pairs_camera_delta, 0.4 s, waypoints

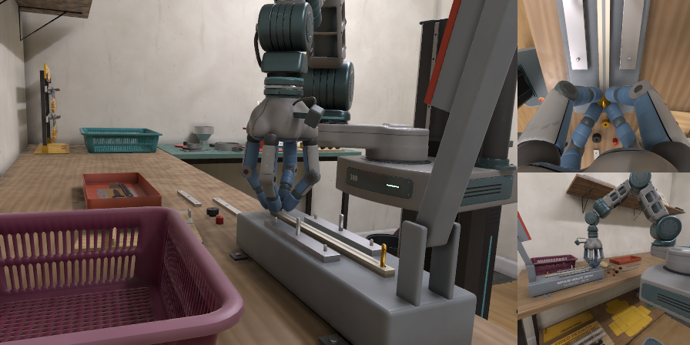R 31 43 678, -4 99 15, -93 -9 36, 13, tips 0 -16 157, 16 0 157, 0 16 157, -16 0 156. Camera 230, 3 -99 -15

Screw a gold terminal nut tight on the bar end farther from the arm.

position x=+0 y=+0 z=+0 rotation rx=-2.1 ry=+50.1 rz=+7.4 grip=-13 thumb thumb_x=+0 thumb_y=+11 thumb_z=-6 index index_x=-17 index_y=+0 index_z=-9 middle middle_x=+0 middle_y=-17 middle_z=-9 ring ring_x=+15 ring_y=+0 ring_z=-8
